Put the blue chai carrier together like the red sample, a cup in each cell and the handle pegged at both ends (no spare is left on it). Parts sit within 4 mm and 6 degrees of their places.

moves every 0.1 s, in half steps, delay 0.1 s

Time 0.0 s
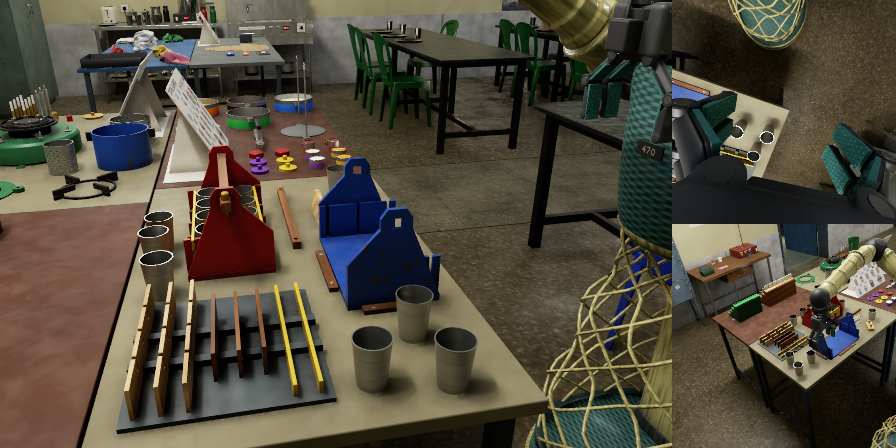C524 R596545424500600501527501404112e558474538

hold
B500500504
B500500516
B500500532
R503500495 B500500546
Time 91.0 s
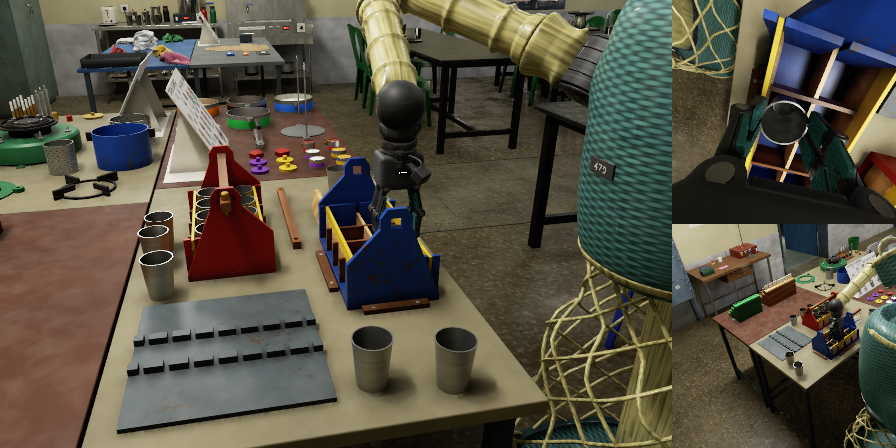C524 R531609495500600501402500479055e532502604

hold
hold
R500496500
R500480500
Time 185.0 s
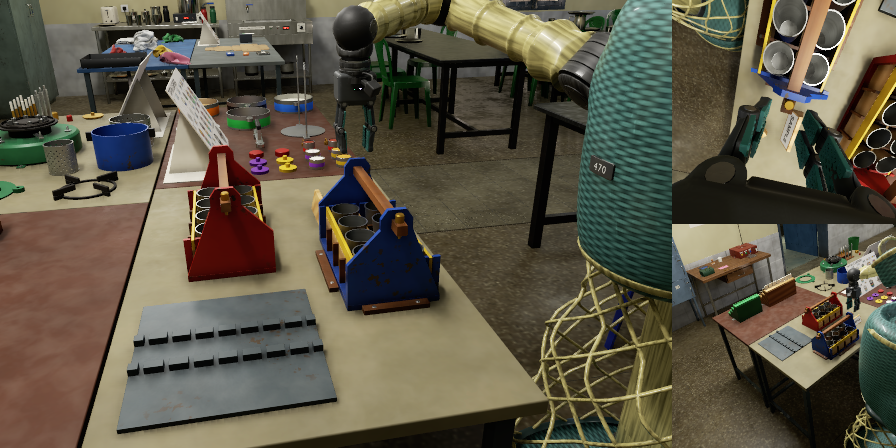C524 R513579544500600501402500479043e572516648

R543420481
R545444483
R534474488
R519494491
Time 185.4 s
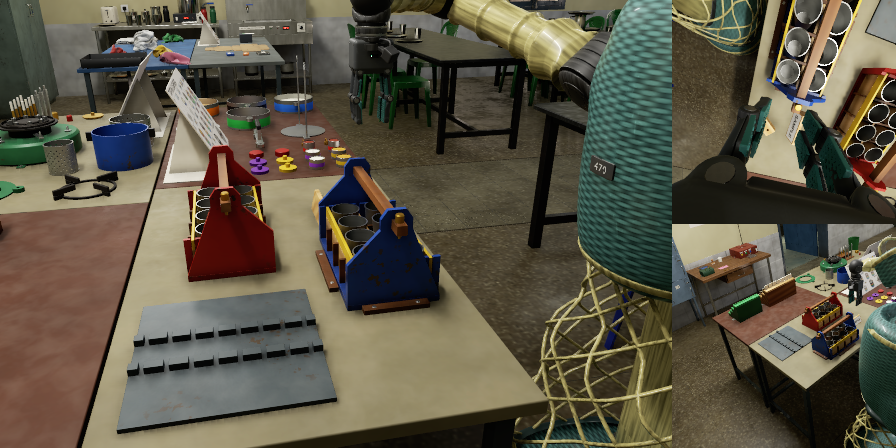C524 R521564540499600501402500479043e575512648

R507502496
hold
hold
hold
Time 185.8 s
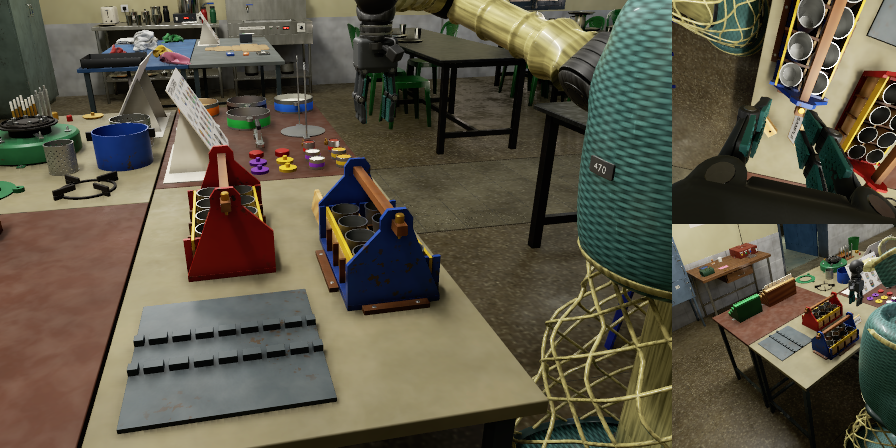C524 R523564540500600501402500479043e575512648

hold
hold
hold
hold
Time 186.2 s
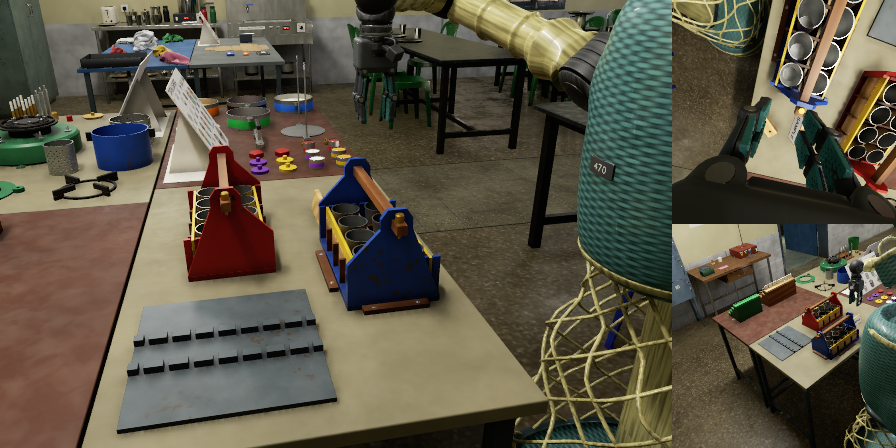C524 R523564540500600501402500479043e575512648

hold
hold
hold
hold
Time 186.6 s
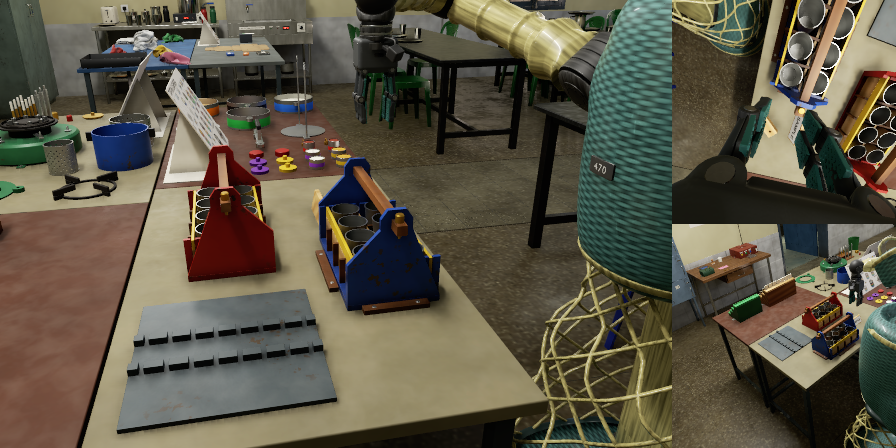C524 R523564540500600501402500479043e575512648

done
